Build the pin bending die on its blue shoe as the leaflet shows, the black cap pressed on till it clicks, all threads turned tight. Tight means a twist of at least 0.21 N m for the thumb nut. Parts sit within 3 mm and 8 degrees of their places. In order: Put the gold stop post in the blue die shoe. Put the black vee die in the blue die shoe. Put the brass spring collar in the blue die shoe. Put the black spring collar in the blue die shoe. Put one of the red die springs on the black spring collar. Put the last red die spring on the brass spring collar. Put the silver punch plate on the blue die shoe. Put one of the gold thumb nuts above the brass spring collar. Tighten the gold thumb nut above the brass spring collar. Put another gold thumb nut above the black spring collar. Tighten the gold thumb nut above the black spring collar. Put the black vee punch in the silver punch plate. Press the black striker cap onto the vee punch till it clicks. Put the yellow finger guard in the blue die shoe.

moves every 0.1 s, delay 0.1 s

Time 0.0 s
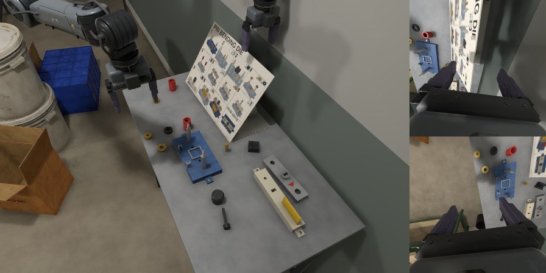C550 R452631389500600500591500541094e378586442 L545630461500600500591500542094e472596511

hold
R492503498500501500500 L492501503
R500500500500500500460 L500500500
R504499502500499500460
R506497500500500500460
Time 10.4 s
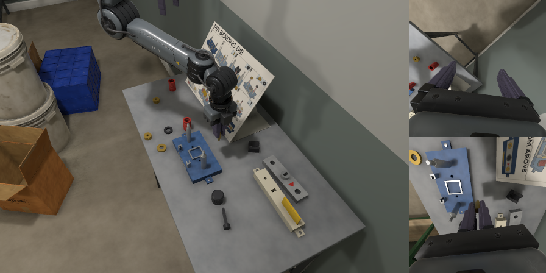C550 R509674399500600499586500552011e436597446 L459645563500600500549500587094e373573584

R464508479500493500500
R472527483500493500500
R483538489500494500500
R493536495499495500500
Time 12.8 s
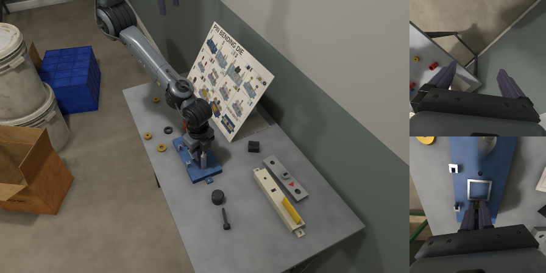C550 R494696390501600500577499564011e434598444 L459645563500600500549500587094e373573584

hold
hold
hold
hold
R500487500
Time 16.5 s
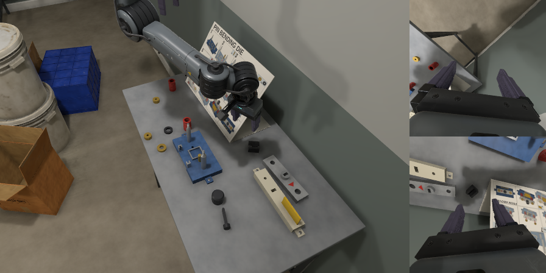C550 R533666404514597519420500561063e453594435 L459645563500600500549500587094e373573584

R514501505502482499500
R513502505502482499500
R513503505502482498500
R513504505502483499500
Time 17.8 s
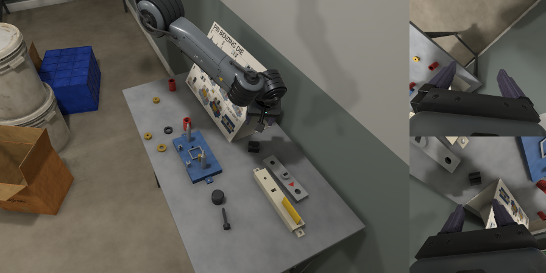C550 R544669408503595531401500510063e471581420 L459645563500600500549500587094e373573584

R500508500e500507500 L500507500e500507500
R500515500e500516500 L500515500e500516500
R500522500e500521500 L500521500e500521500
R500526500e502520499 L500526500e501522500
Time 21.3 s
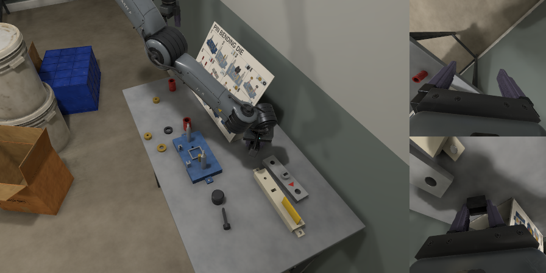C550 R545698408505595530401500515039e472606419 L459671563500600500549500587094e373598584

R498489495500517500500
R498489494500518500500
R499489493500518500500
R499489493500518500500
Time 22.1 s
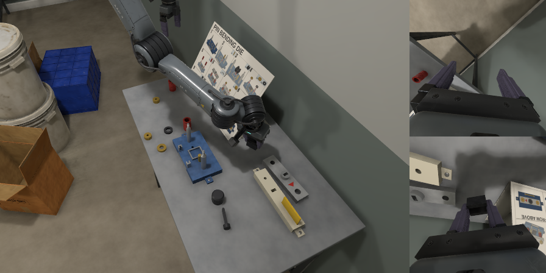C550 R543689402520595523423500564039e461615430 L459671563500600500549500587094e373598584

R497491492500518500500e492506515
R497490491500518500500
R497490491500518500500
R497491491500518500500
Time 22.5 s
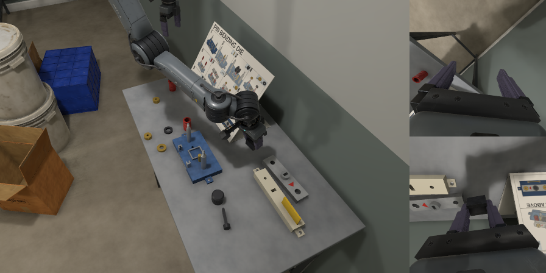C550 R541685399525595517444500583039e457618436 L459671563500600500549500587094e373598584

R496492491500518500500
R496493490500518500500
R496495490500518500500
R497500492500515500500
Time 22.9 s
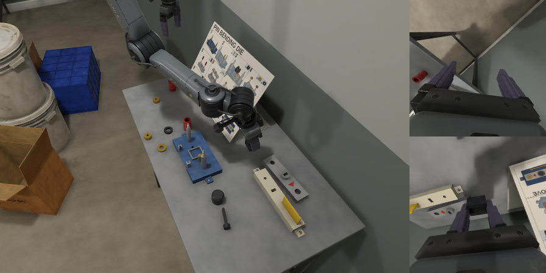C550 R540682395529595509470500595039e453620440 L459671563500600500549500587094e373598584

R498504496500511500500
R500502498
R500500499499502500500
hold
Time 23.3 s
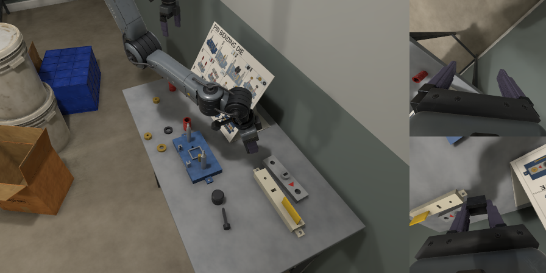C550 R539683393530595505483500598039e451620441 L459671563500600500549500587094e373598584

hold
hold
B493504500
B481510500
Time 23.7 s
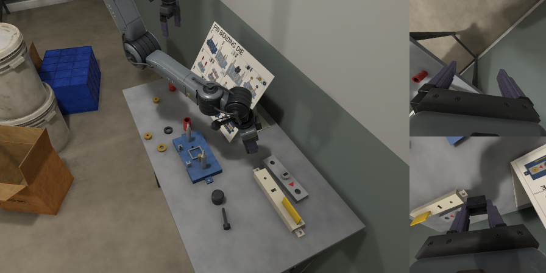C550 R539683393530595505483501599039e450621441 L459671563500600500549500587094e373598584

B468516500
B457522500
B451525500
B449526500
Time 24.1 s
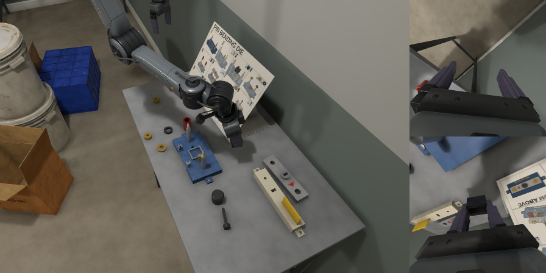C550 R524683401530595505483501599039e437621447 L444671571500600500549500587094e360598591

B452525500
B457522500
B467517500
B479511500
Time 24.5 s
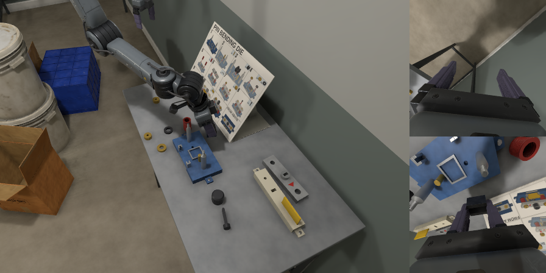C550 R503683412530595505483500599039e416621459 L423671582500600500549500587094e339598602

B491504500
hold
hold
hold
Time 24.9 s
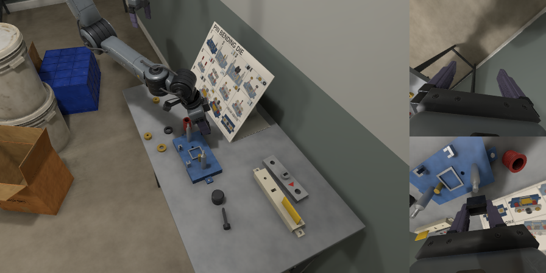C550 R500683414530595505483501599039e410621462 L420671584500600500549500587094e333598605

hold
hold
hold
R499497498500505500500
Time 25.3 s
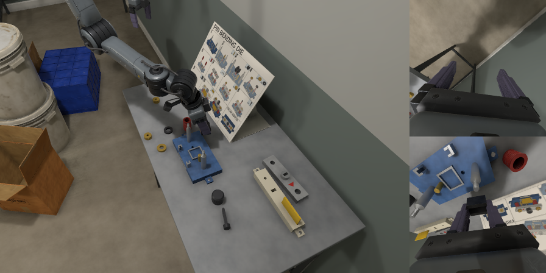C550 R500683414530595505483501599039e411621461 L420671584500600500549500587094e333598605

R498496495500511500500
R497497493500515500500
R496499491500517500500
R495501489500518500500
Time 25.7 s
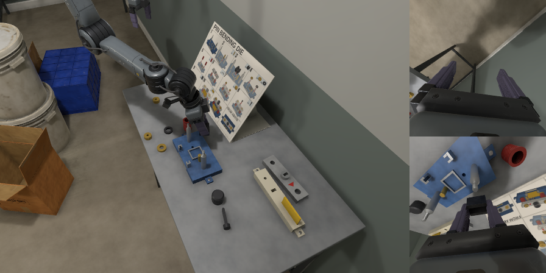C550 R499682412530595499501500600039e409621462 L420671584500600500549500587094e333598605

R495502489500519499500
R495503490500519499500
R495504490500518500500
R495504490500518500500
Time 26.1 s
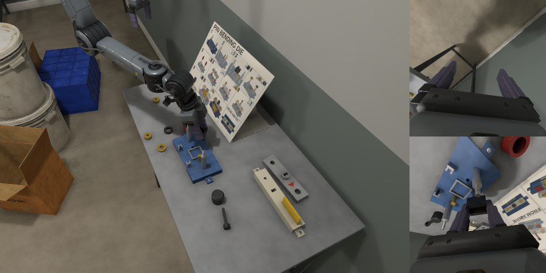C550 R496684407529595491529500596039e405622462 L420671584500600500549500587094e333598605

R495504490499518500500
R495505492500518500500
R495505492500518500500
R496505491500518500500
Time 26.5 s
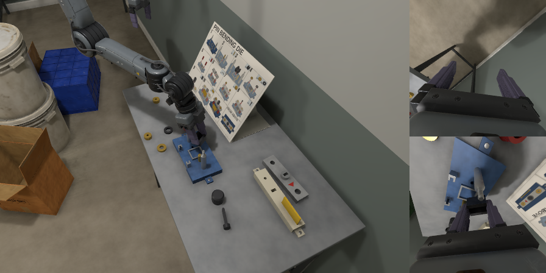C550 R494686403526595484554500584039e404622460 L420671584500600500549500587094e333598605

R496506492500518500500
R496507493500519500500
R496508494499518500500
R497508494499518500500
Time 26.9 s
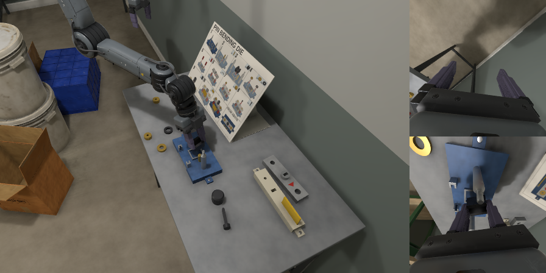C550 R492689400520595477576500565039e405622458 L420671584500600500549500587094e333598605

R497508495500518500500
R498506497500515500500
R499504498500511500500
R499502499
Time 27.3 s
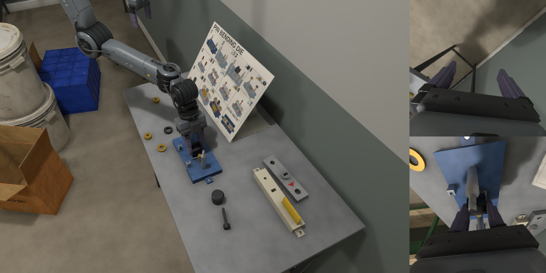C550 R491693398514595472589500545039e408621457 L420671584500600500549500587094e333598605

hold
R500500500500500500500
hold
hold
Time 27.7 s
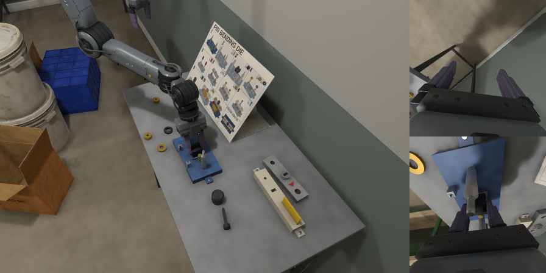C550 R491693398513595472591500542039e409621457 L420671584500600500549500587094e333598605

hold
hold
hold
R501499500
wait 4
R501501499499499499500
R501502499
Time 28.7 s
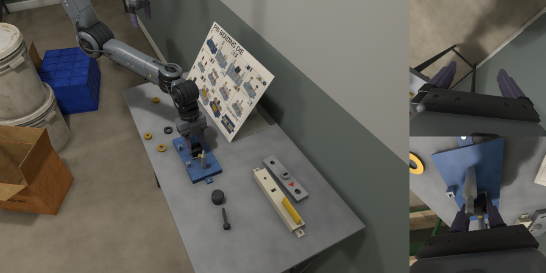C550 R491693398513595472591500542039e409620457 L420671584500600500549500587094e333598605

R500503500
R500503500
R501503500
R501504500
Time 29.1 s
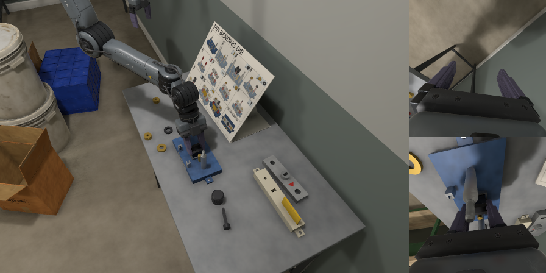C550 R491695397514595471590500543039e409620457 L420671584500600500549500587094e333598605

R500505500
hold
hold
R500499499
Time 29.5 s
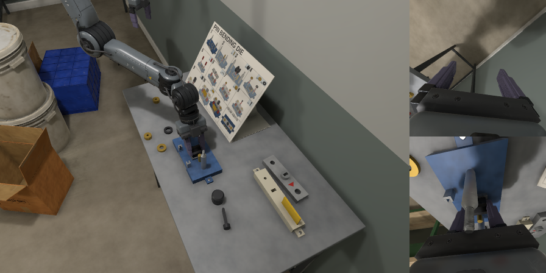C550 R491697398514595471590500543039e410620457 L420671584500600500549500587094e333598605

hold
hold
hold
R500500500500500500510
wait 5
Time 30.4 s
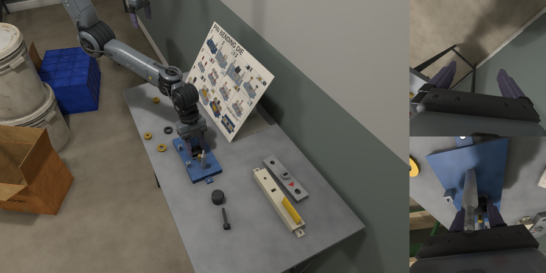C550 R491697397514595472590500543047e410620457 L420671584500600500549500587094e333598605

hold
hold
R500487500
R500473500
R498467500499500500500
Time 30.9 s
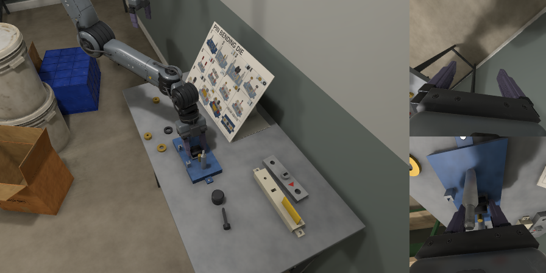C550 R491695398514595472590500543049e409621457 L420671584500600500549500587094e333598605

R494467501498501499500
R485464503497501499500
R475461505496500499510
R466466508496500498500
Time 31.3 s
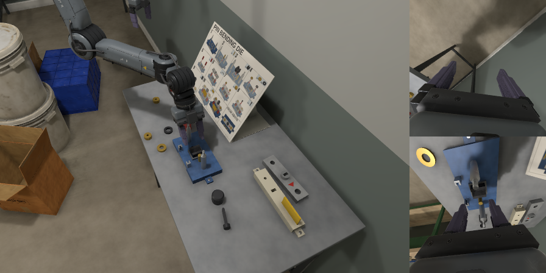C550 R488679398515594469591500542049e401622455 L420671584500600500549500587094e333598605

R460477511496500498500
R458495512496500499500
R458512511496501499500
R466529509497501498500
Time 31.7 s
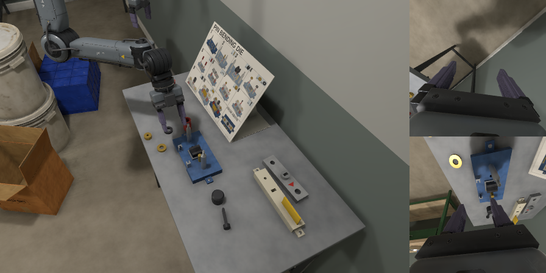C550 R472669403518591463590500543060e380621452 L420671584500600500549500587094e333598605

R475541507496501498500
R485547504496500498500
R491547501496500499500
R495540501497500499500
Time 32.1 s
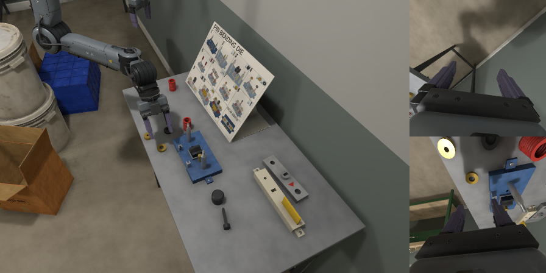C550 R460685406520588458591500542059e370621465 L420671584500600500549500587094e333598605

R499529501498500498500
R499515500
R500505500499500500500
hold
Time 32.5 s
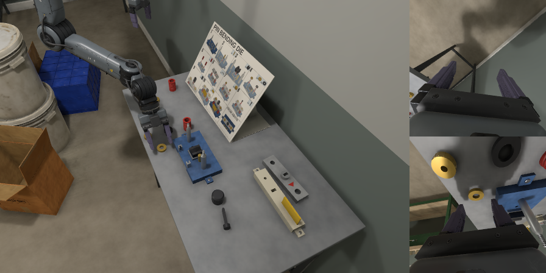C550 R459698406521587455591500542059e372622468 L420671584500600500549500587094e333598605

hold
hold
R500506500
R501512501501500500483
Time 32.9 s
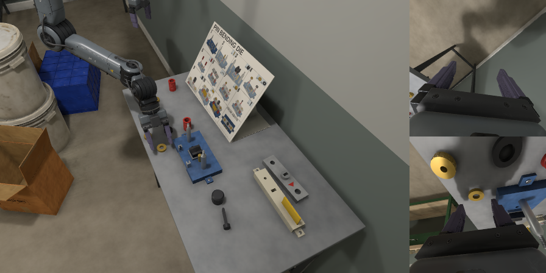C550 R459699406521586454591500541059e372622468 L420671584500600500549500587094e333598605

R500513501
R500509500
hold
R500501500
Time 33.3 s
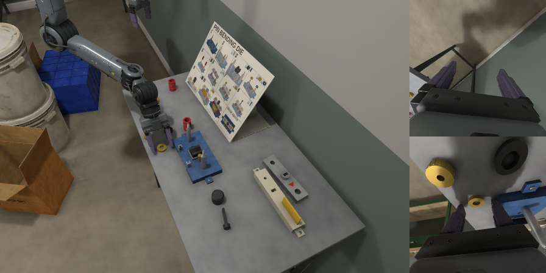C550 R459703406521587455591500542059e374622468 L420671584500600500549500587094e333598605

hold
hold
hold
R500500500500500500474
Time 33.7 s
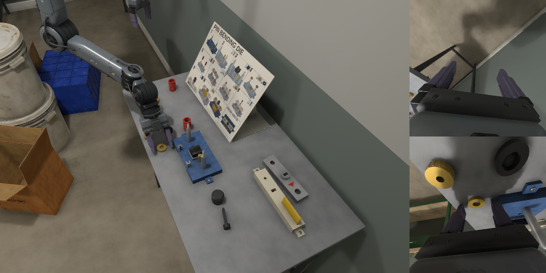C550 R459704406521587455591500541051e374622468 L420671584500600500549500587094e333598605

hold
hold
hold
hold
R500494500500500500504
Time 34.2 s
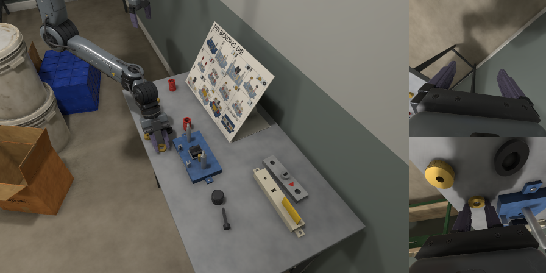C550 R459704406521587455591500541032e374622468 L420671584500600500549500587094e333598605

R500487500
R501477500500498500500
R502467500500495500500
R506457501500493500500e485496490
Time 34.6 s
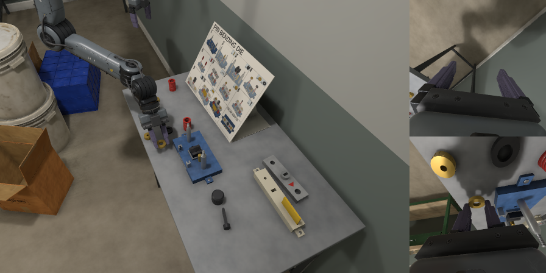C550 R459696406522587455590500544032e372622468 L420671584500600500549500587094e333598605

R512451502500492500500
R520452503500492500500
R529457505500492500500
R540470507500492500500
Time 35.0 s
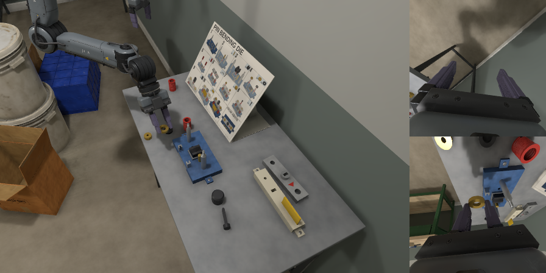C550 R466676408527587458584499554032e368620463 L419671584500600500549500587094e333598605

R546485508500493500500
R540499507500494500500
R529507506500495500500
R515508504500497500500
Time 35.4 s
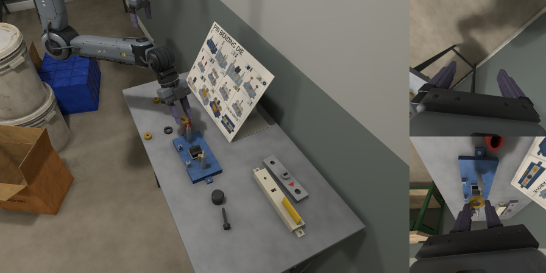C550 R483671410531587461578500562032e380622456 L420671584500600500549500587094e333598605

hold
hold
hold
hold
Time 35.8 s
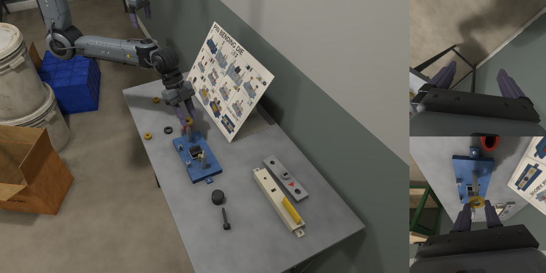C550 R486672411532587462577500564032e383622456 L420671584500600500549500587094e333598605

R500509500
R500518500
R500520500
R500519500
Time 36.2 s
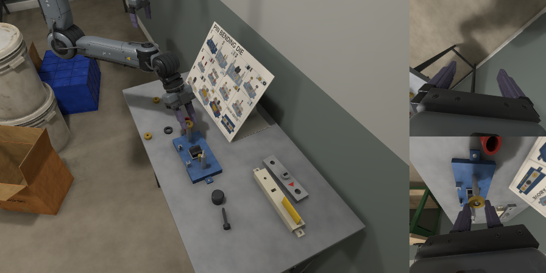C550 R486677411532587462577500563032e384623458 L420671584500600500549500587094e333598605

R499523500
R499528500
R500531501
R500531500
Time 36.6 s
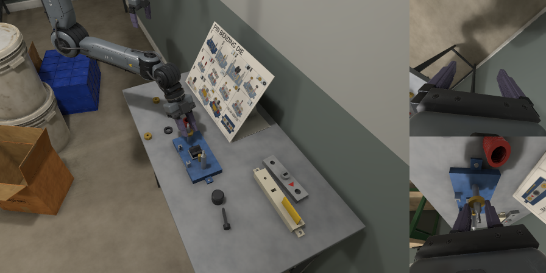C550 R486688411531587462577500563032e385623461 L420671584500600500549500587094e333598605

R500525500
R499516500
R500508501
hold
